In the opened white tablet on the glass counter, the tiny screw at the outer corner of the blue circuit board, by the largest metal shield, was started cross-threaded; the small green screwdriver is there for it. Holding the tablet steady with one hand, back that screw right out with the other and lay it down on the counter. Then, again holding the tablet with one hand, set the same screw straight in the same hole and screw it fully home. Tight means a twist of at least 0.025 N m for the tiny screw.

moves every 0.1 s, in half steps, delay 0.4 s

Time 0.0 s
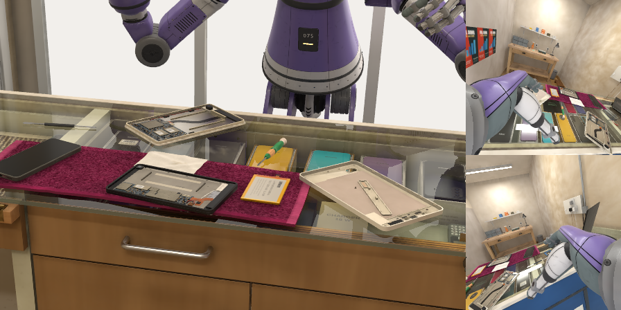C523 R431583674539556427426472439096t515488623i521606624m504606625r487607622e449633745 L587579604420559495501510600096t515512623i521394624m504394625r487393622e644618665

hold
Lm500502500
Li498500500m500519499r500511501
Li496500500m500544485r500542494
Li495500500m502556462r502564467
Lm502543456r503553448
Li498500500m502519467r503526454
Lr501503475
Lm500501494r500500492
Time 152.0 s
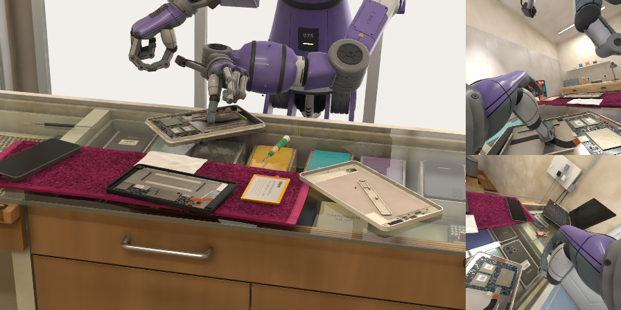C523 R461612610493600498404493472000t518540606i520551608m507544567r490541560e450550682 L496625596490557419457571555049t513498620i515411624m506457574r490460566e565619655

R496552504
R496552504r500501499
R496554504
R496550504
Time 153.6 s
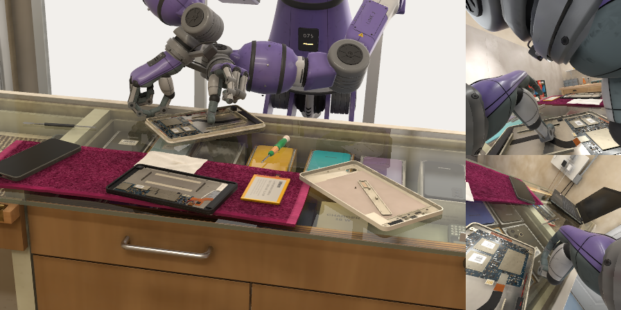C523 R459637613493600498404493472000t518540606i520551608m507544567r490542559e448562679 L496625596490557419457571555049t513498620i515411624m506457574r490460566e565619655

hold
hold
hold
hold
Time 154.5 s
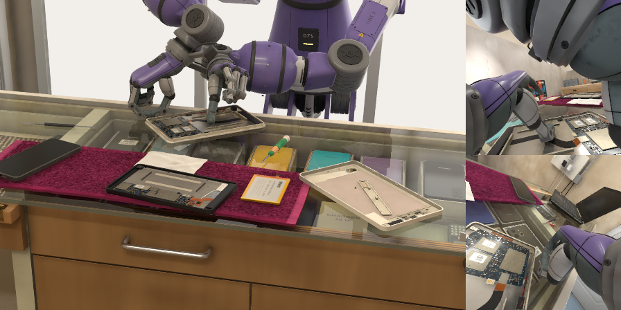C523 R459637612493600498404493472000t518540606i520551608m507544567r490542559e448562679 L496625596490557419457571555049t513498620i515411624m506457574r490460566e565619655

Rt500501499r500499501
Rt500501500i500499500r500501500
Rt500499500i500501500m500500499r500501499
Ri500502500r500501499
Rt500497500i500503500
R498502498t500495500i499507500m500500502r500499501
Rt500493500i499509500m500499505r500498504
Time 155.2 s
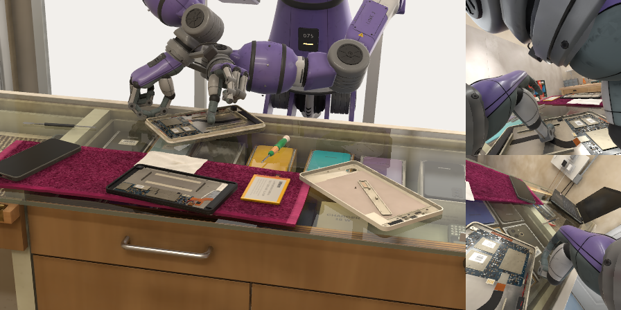C523 R459637612493600498404493472000t517539606i519551608m507544567r490542560e448562679 L496625596490557419457571555049t513498620i515411624m506457574r490460566e565619655

Rt500496500i499507500m500500506r500499505
Rt500497500r500499505
Rm499500503
hold
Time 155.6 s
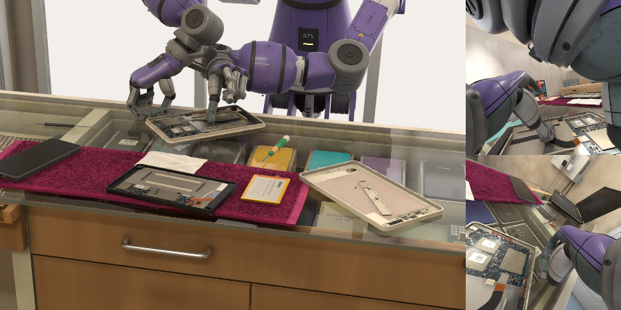C523 R459637612493600498404493472000t517536606i519556608m507544568r490542560e448562679 L496625596490557419457571555049t513498620i515411624m506457574r490460566e565619655

Rr500500501
Rm500500501
hold
hold
hold
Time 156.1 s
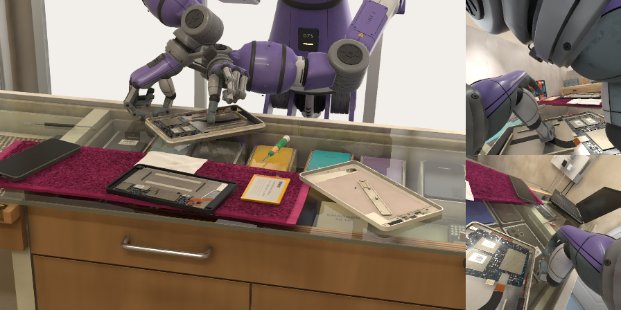C523 R459637612493600498404493472005t517532606i518561608m506543574r490540566e448563679 L496625596490557419457571555049t513498620i515411624m506457574r490460566e565619655

hold
hold
R504500498
R506500496
R504500496t500501500
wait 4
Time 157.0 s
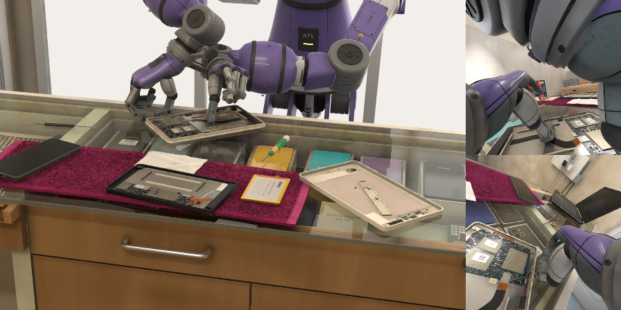C523 R460637612493600498404493472005t517532606i518561608m506543574r490540566e448563678 L496625596490557419457571555049t513498620i515411624m506457574r490460566e565619655

R498498498
hold
R500500500
hold
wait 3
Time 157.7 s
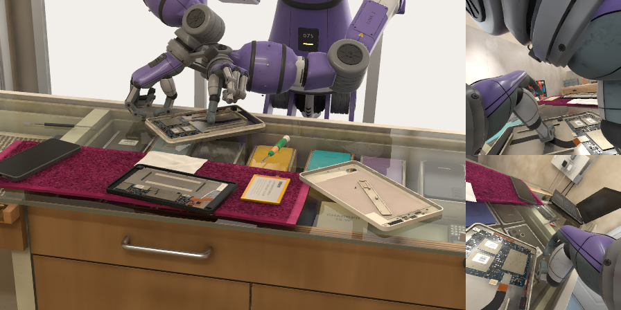C523 R460637612493600498404493472004t517533606i518561608m506543574r490540566e448562678 L496625596490557419457571555049t513498620i515411624m506457574r490460566e565619655

hold
R498500500
R496500500
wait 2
R500502500
hold
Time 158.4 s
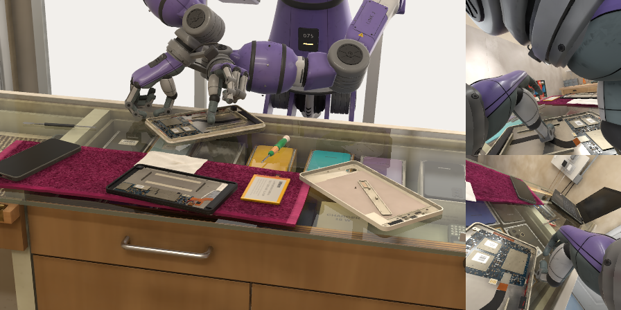C523 R460637612493600498404493472004t517533606i518561608m506543574r490540566e448562678 L496625596490557419457571555049t513498620i515411624m506457574r490460566e565619655

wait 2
R502500498t500502500i500497500
Rt500504500i500495500
hold
Rt500503500i500495500
Ri501495500
Ri501495500
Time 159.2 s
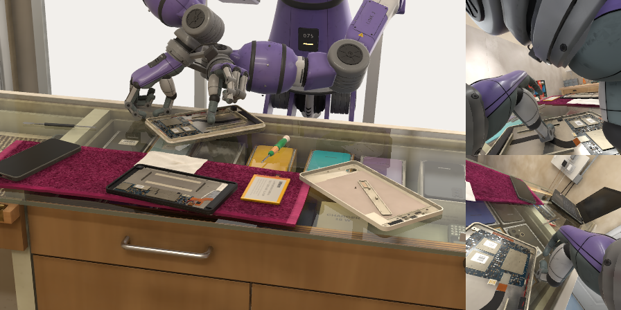C523 R460637612493600498404493472003t517534606i518560608m506543574r490540566e448563679 L496625596490557419457571555049t513498620i515411624m506457574r490460566e565619655

Rt500502500i501496499
Rt500502500
Rt500504500
Rt500504500i500499500
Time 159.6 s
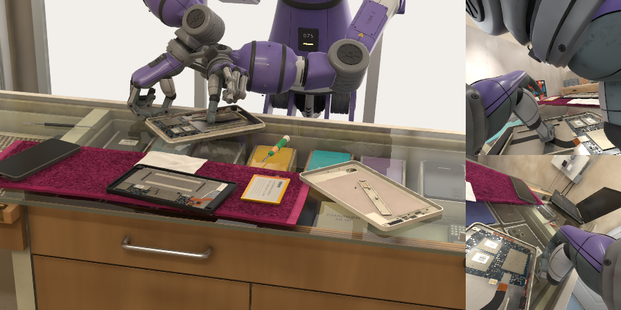C523 R460637612493600498404493472000t517537606i519554608m506543574r490540566e448563678 L496625596490557419457571555049t513498620i515411624m506457574r490460566e565619655

Rt500499500
Rt500501498i500497498m500500499r500500499
Rm500500497r500500497
Rt501503498
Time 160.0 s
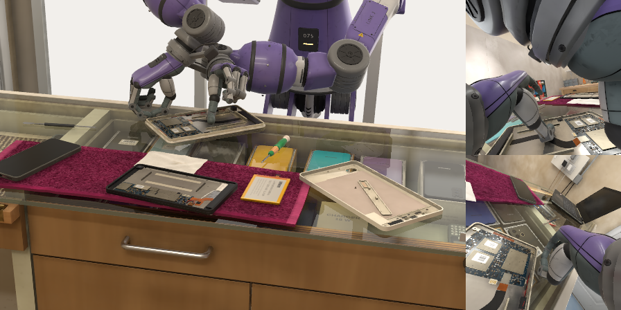C523 R460637612493600498404493472000t517540606i520552608m506543574r490540566e448563678 L496625596490557419457571555049t513498620i515411624m506457574r490460566e565619655

Rm500500497r500500497
R498498500m500500497r500500497
R498496500m500500497
R500492500m500500497r500501498
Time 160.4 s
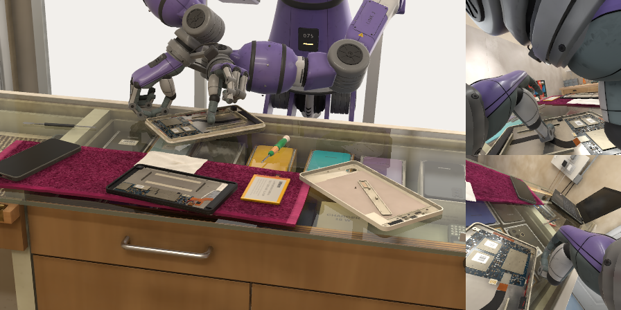C523 R460637612493600498404493472000t517539606i519551607m506544572r490540564e448563678 L496625596490557419457571555049t513498620i515411624m506457574r490460566e565619655

R500488500
R500482498
R502470498m500500498r500501499
R502456496
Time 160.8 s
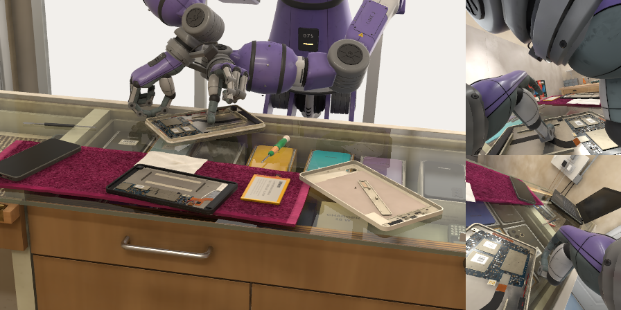C523 R459637612493600498404493472000t517539606i519551607m506544569r490540561e448562679 L496625596490557419457571555049t513498620i515411624m506457574r490460566e565619655

R502448494e504472506
R502448494e506468506
R504448494
R504454494
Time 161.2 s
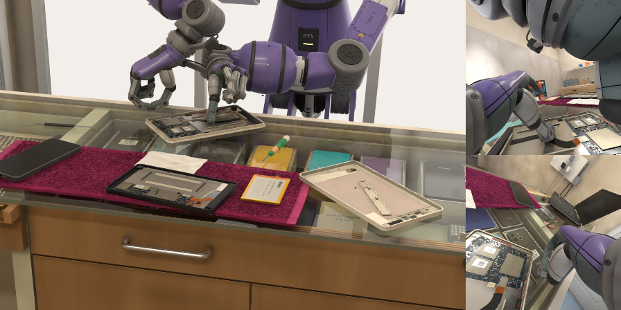C523 R460631612493600498404493472000t517539606i519551607m506544567r490542560e448561679 L496625596490557419457571555049t513498620i515411624m506457574r490460566e565619655

R502470496
R500490500
hold
hold
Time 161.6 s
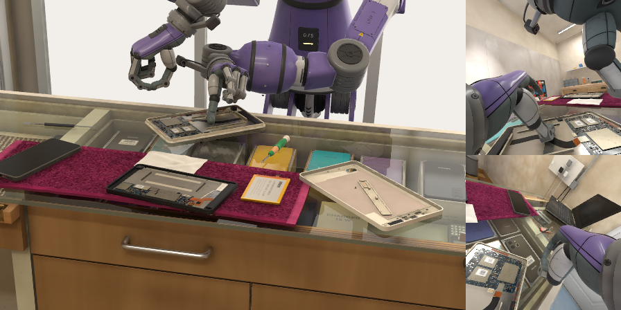C523 R460620611493600498404493472000t517539606i519551607m506544566r490542559e449555681 L496625596490557419457571555049t513498620i515411624m506457574r490460566e565619655

R500490498
R500478498
R500470500
R498474500
R498484500
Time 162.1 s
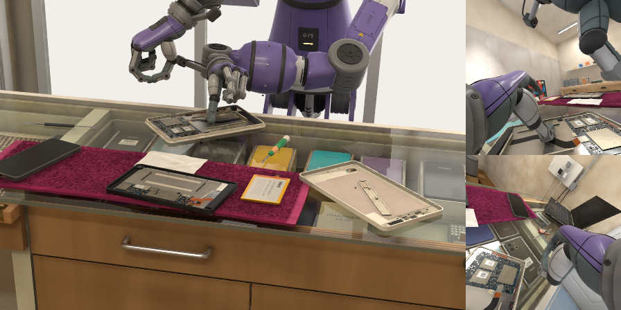C523 R461618611493600498404493472000t518539606i519551607m506544566r490542559e449554681 L496625596490557419457571555049t513498620i515411624m506457574r490460566e565619655

hold
hold
hold
R502500500500514500500
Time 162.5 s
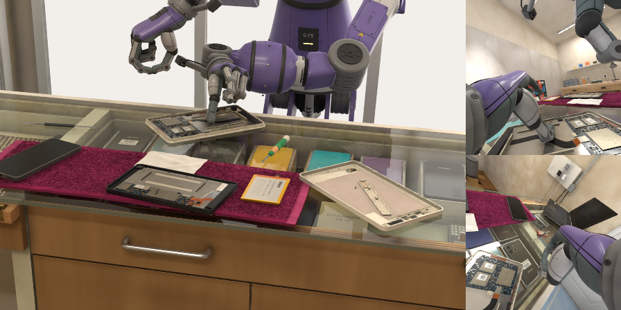C523 R461613610493600498404493472000t518539606i519551607m506544566r490542559e449552682 L496625596490557419457571555050t513498620i515411624m506457574r490460566e565619655

R504498500500530500500
R504498500500536500500
R504500500500538500500e530498474
R502500500500538500500
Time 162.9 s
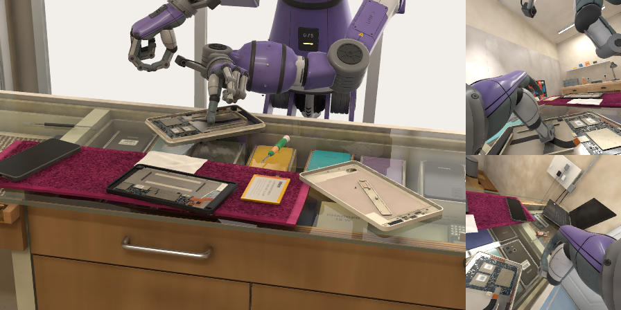C523 R461612611493600498404493473000t518539606i519551607m506544566r490542559e449551682 L496625596490557419457571555049t513498620i515411624m506457574r490460566e565619655

R504498500500536500500
R504500500502536500500
R504500500502536500500
R504500500500536500500
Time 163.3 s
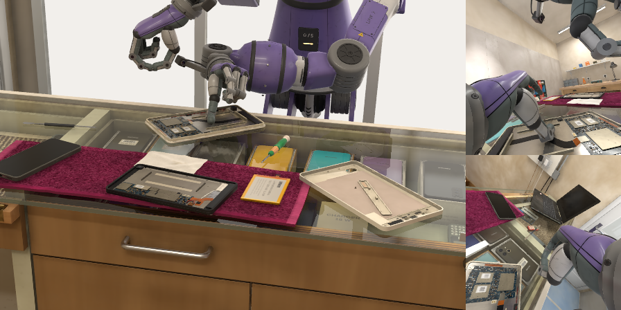C523 R461612611493600500400493499000t518539606i519551607m506544566r490542559e454552677 L496625596490557419457571555049t513498620i515411624m506457574r490460566e565619655

R502498502500536500500e528502480
R502500502500536500500e532494482
R502498500500534500500
R502498498500522500500
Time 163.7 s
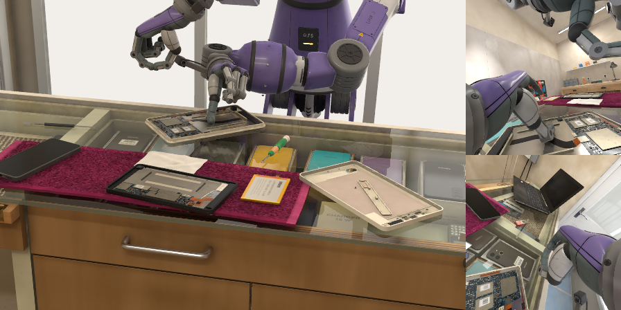C523 R462611611494600502403493525000t518539606i519551607m506544566r490542559e460553672 L496625596490557419457571555049t513498620i515411624m506457574r490460566e565619655

hold
hold
R500502500
R500502500500498500500
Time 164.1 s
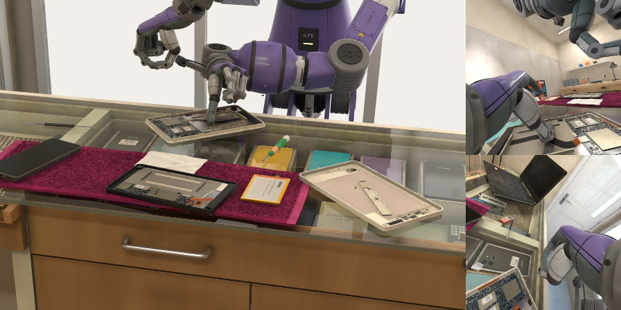C523 R463611611494600503413494548000t518539606i519551607m506544566r490542559e465553668 L496625596490557419457571555050t513498620i515411624m506457574r490460566e565619655

R498502500500486500500
R498502498500472500500
R498504500500464500500e478484520
R498506500500462500500t500503499i501497498
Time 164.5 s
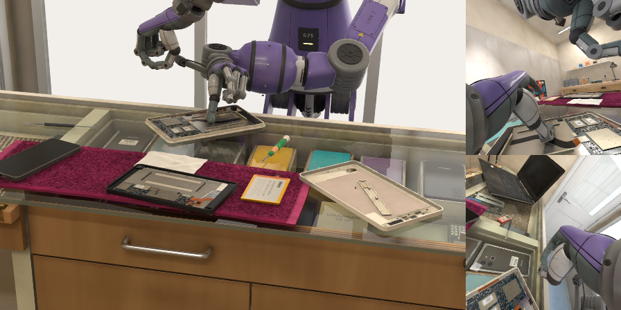C523 R463611611494600503413493549000t518539606i519551607m506544566r490542559e466554668 L496625596490557419457571555050t513498620i515411624m506457574r490460566e565619655

R498504500500462500500
R498504498500462500500
R498504498500464500500
R500506500500464500500
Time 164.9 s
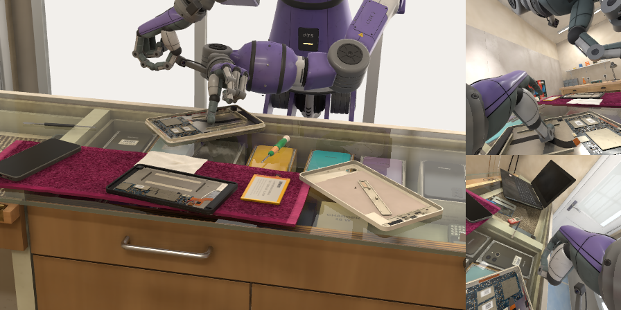C523 R463612611494600502405493531000t518539606i519551607m506544566r490542559e463552670 L496625596490557419457571555049t513498620i515411624m506457574r490460566e565619655

R500506500500462500500e476490524
R498504498500464500500
R498504498500464500500
R498506500500464500500
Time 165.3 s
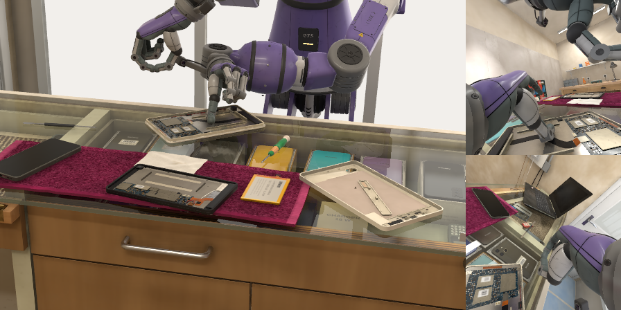C523 R463612611493600500400493504000t518539606i520551607m506544566r490542559e458550675 L496625596490557419457571555050t513498620i515411624m506457574r490460566e565619655

R498504500500462498500
R498504500500464498500
R498506500500464500500e466518528
R498506498500466500500
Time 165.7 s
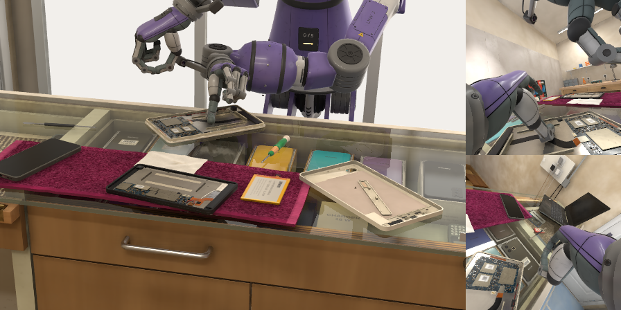C523 R463614611493600499403493477000t518539606i520551607m506544566r490542559e453549679 L496625596490557419457571555050t513498620i515411624m506457574r490460566e565619655

R498504498500478500500
hold
R500500500
hold
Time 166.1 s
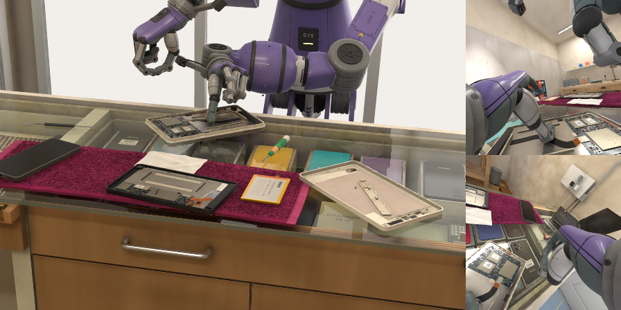C523 R462614611494600497412493452000t517539606i520551607m506544566r490542559e446551685 L496625596490557419457571555049t513498620i515411624m506457574r490460566e565619655

R500502500500502500500
R500508496500514500500
R500516494500526500500
R500520492500532500500
R500520492500532500500
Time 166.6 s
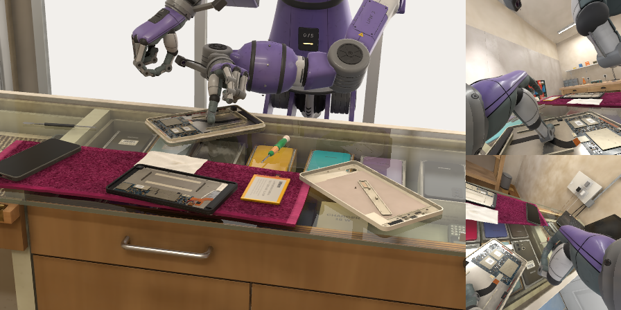C523 R462615611494600497416493447000t517539606i520551607m506544566r490542559e444552687 L496625596490557419457571555049t513498620i515411624m506457574r490460566e565619655

R500520492500532500500
R500520492500532500500
R500520494500532500500
R500520494500532500500e528510472
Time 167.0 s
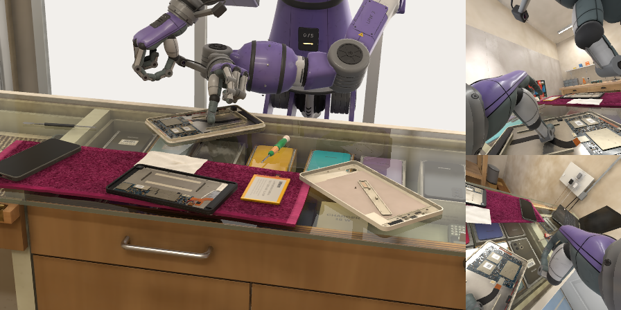C523 R462617610494600497409493460000t517539606i520551607m506544566r490542559e447553683 L496625596490557419457571555050t513498620i515411624m506457574r490460566e565619655

R500520492500532500500e530510472
R500518492500532500500
R500518492500532500500
R500520492500532500500
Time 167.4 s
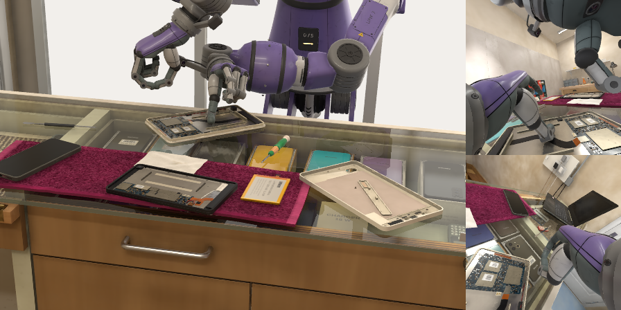C523 R462621609493600499402493483000t517539606i520551607m506544566r490542559e452556677 L496625596490557419457571555050t513498620i515411624m506457574r490460566e565619655

R500520494500530502500
R500520494500532502500
R500520492500532500500
R500520494500530500500
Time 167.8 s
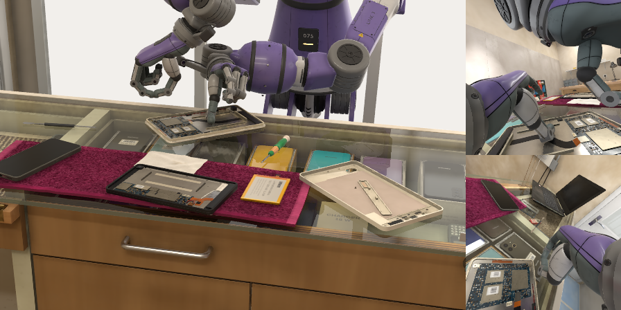C523 R462625607494600500400494506000t517539606i520551607m506544566r490542559e458559671 L496625596490557419457571555050t513498620i515411624m506457574r490460566e565619655

R500512496500520500500
hold
hold
hold
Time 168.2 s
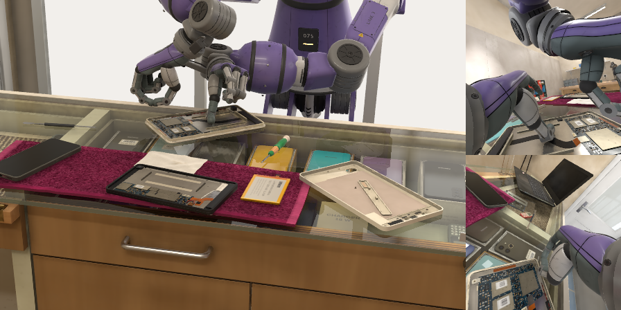C523 R462629606493600502404493529000t517539606i520551607m506544566r490542559e464564666 L496625596490557419457571555050t513498620i515411624m506457574r490460566e565619655

hold
hold
R498500498
hold
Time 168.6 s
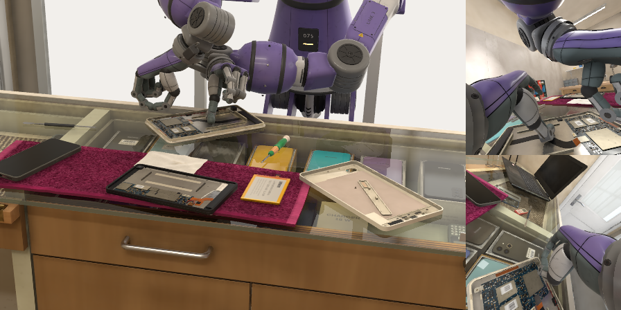C523 R462631606493600503407493537000t517539606i520551607m506544566r490542559e466567664 L496625596490557419457571555050t513498620i515411624m506457574r490460566e565619655

R498500498
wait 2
R500510500
R498520502
R498522500
R498516500
R500510498
R500506500
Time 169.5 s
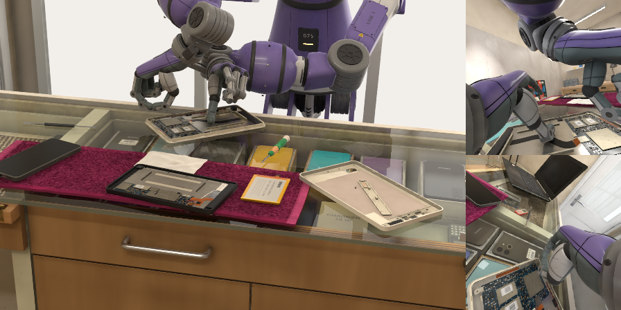C523 R462631606493600503407493537000t517539606i520551607m506544566r490542559e466567664 L496625596490557419457571555050t513498620i515411624m506457574r490460566e565619655

hold
hold
hold
R500504500
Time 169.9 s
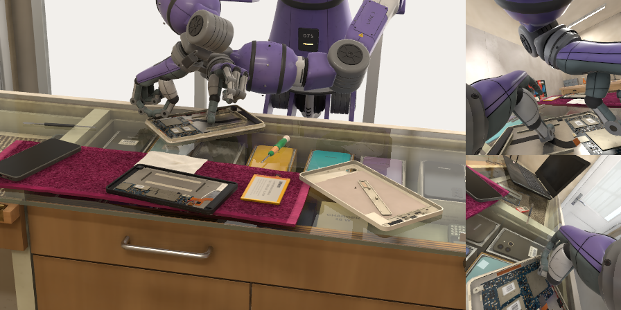C523 R462635606494600503407493537000t517539606i520551607m506544566r490542559e466569664 L496625596490557419457571555050t513498620i515411624m506457574r490460566e565619655

R500506502e502494500
hold
hold
R500502498
hold
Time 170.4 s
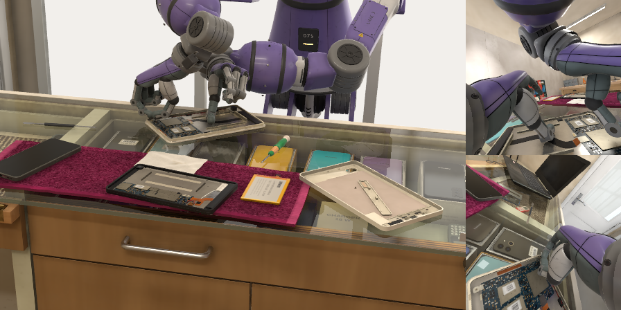C523 R462635606494600503407493537000t517539606i520551607m506544566r490542559e466569664 L496625596490557419457571555050t513498620i515411624m506457574r490460566e565619655

hold
hold
hold
hold
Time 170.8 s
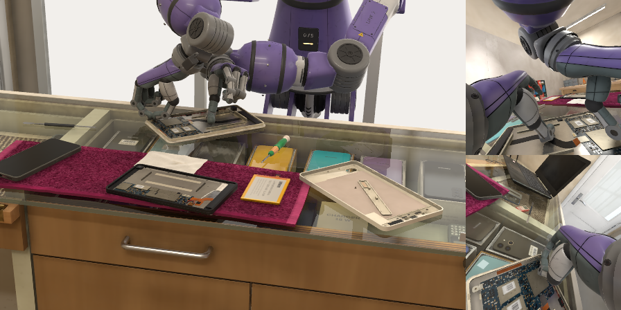C523 R462636606493600503407493537000t517540606i520551608m506544566r490542559e467568664 L496625596490557419457571555050t513498620i515411624m506457574r490460566e565619655

R500502498
hold
hold
hold
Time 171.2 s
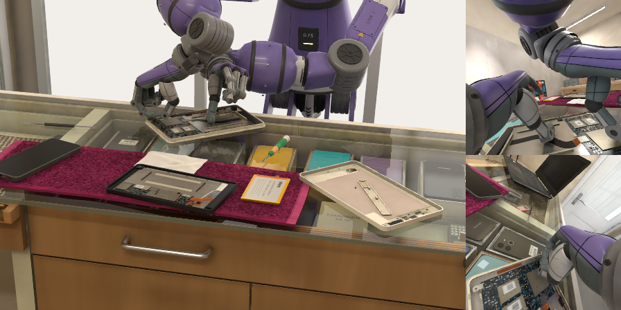C523 R462636606493600503407493537000t517540606i520551608m506544566r490542559e467568664 L496625596490557419457571555050t513498620i515411624m506457574r490460566e565619655

hold
hold
R498502498
hold
hold
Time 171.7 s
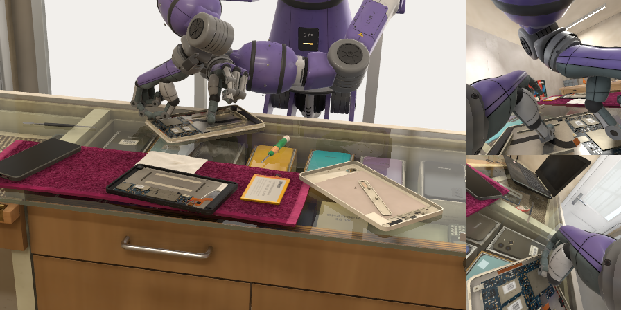C523 R462636606493600502407493537000t517540606i520552608m506544566r490542559e467568664 L496625596490557419457571555050t513498620i515411624m506457574r490460566e565619655

R500502498
hold
hold
R500500498
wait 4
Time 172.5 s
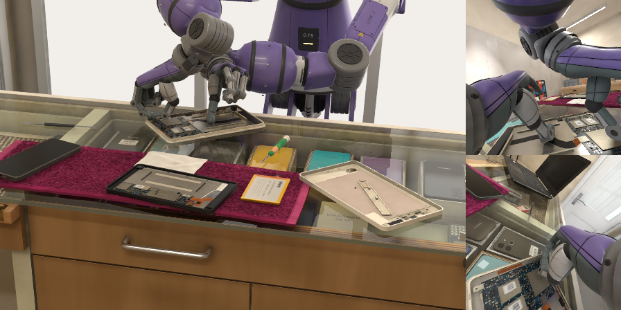C523 R462636606493600502407493537000t517540606i520552608m506544566r490542559e467569664 L496625596490557419457571555050t513498620i515411624m506457574r490460566e565619655

hold
R498502498
hold
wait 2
R500500498
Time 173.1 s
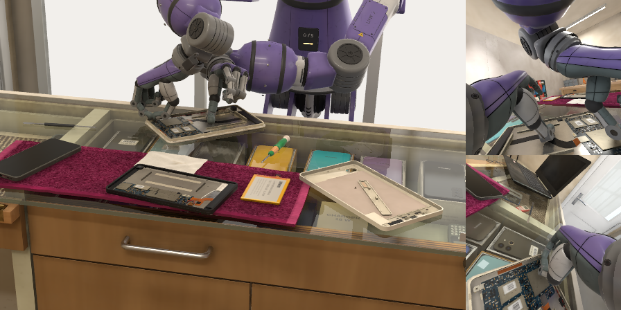C523 R462636606493600503407493537000t517540606i520552608m506544566r490542559e467569664 L496625596490557419457571555050t513498620i515411624m506457574r490460566e565619655

R498500498
hold
hold
R498502500
hold
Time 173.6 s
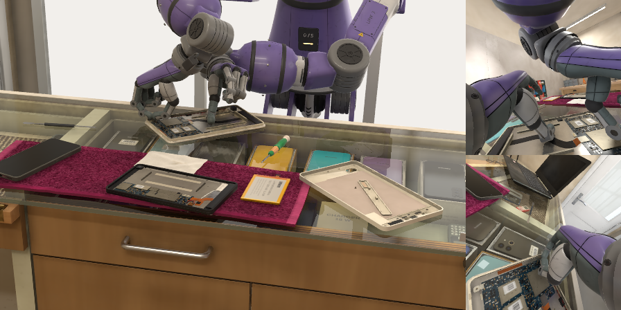C523 R462636606493600502407493537000t517540606i520552608m506544566r490542559e467569664 L496625596490557419457571555050t513498620i515411624m506457574r490460566e565619655

hold
R498502498
hold
hold
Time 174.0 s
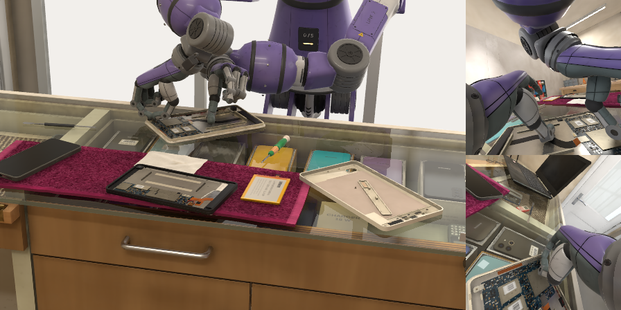C523 R462636606493600502407493537000t517540606i520552608m506544566r490542559e467569664 L496625596490557419457571555050t513498620i515411624m506457574r490460566e565619655

R498500500
R498496500
R498494498
R498494498
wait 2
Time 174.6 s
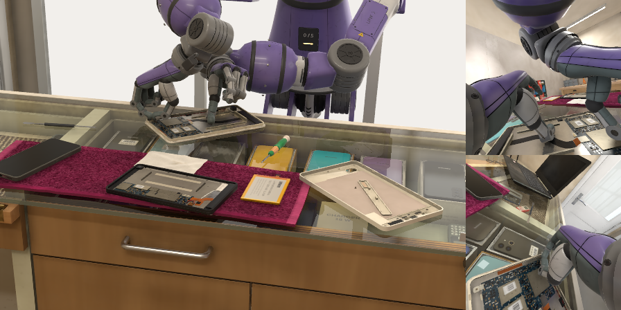C523 R462636606493600502407493537000t517540606i520552608m506544566r490542559e467569664 L496625596490557419457571555050t513498620i515411624m506457574r490460566e565619655

hold
R500504500
R500506502
R500506502
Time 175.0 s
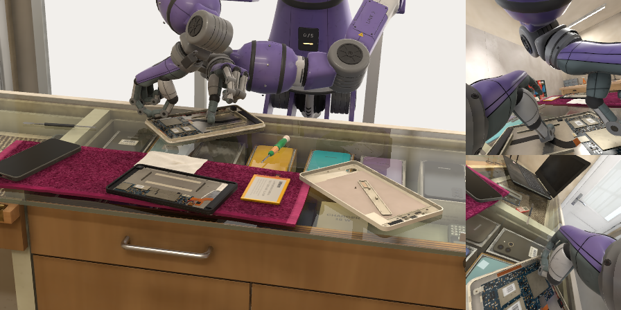C523 R462634606493600503407493537000t517540606i520552608m506544566r490542559e467568664 L496625596490557419457571556050t513498620i515411624m506457574r490460566e565619655

R500506500
hold
hold
hold
hold
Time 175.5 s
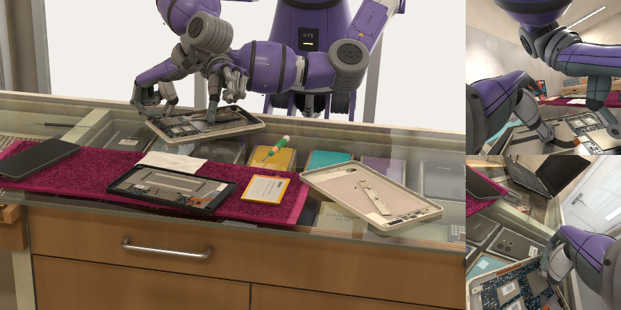C523 R462635606493600503407493537000t517540606i520552608m506544566r490542559e466568664 L496625596490557419457571556050t513498620i515411624m506457574r490460566e565619655

hold
hold
hold
hold
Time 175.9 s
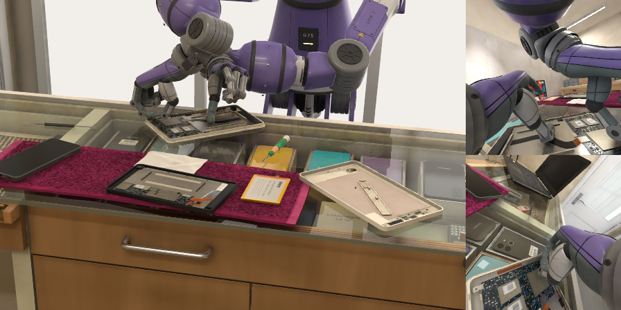C523 R462636606493600503407493537000t517540606i520551608m506544566r490542559e467569664 L496625596490557419457571556050t513498620i515411624m506457574r490460566e565619655

hold
R500498498
R500492498
R500486500500498500500
R498480500500486500500
R498474498500474500500
R500470498500468500500
R500468498500466500500
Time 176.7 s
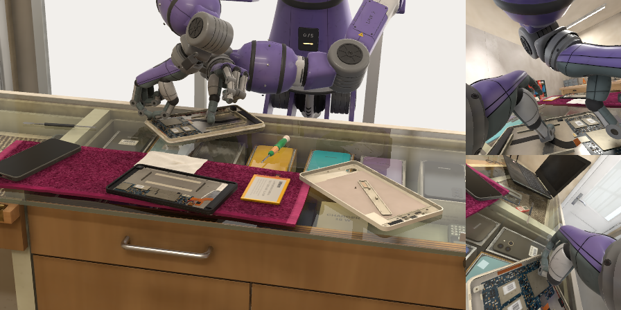C523 R462635606493600503407493537000t517540606i520551608m506544566r490542559e467568664 L496625596490557419457571556050t513498620i515411624m506457574r490460566e565619655

R500468498500466500500
R498470500500466498500e476468524
R498470500500466498500
R500470500500466500500
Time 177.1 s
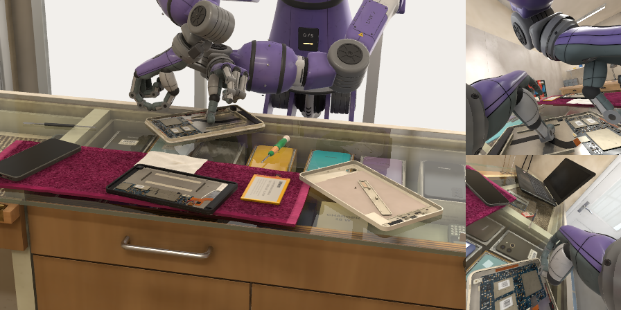C523 R462630606493600501403493522000t517540606i520551608m506544566r490542559e463564667 L496625596490557419457571556050t513498620i515411624m506457574r490460566e565619655

R500470498500466500500
R500470498500466500500
R498470498500466500500
R498472498500468500500
